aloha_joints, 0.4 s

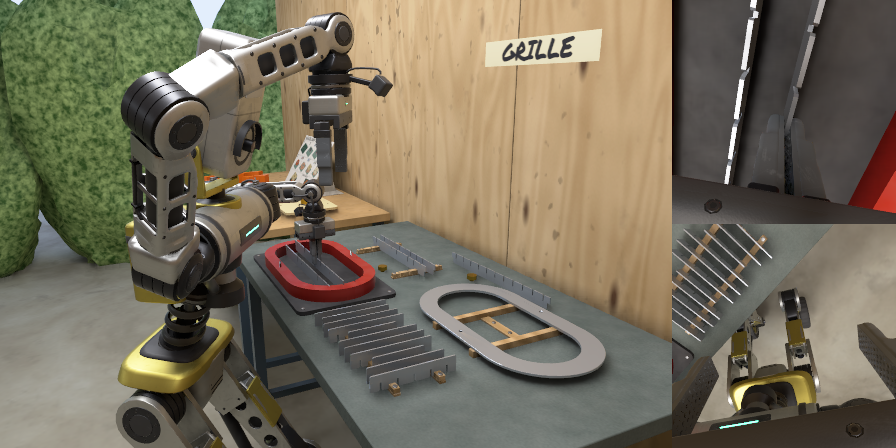R joints 160 28 -115 88 -31 107 -125, 315 -131 424, 0 0 -100, 0 -100 0, 110. L joints 96 141 -97 135 -96 91 118, 119 475 51, 0 0 -100, 83 55 0, 3. Torso joints 347. Base. Camera 495 -958 569, -21 94 -27, 98 20 -4
[1.680, 2.455, -1.691, 2.353, -1.668, 1.593, 2.061, 0.02, 2.796, 0.490, -2.008, 1.534, -0.543, 1.863, -2.188, 1.00, 0.347, 0.000, 0.000, 0.000]

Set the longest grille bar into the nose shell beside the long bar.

[1.681, 2.453, -1.707, 2.351, -1.679, 1.583, 2.062, 0.00, 2.796, 0.488, -2.008, 1.527, -0.542, 1.868, -2.189, 1.00, 0.346, 0.000, 0.000, 0.000]
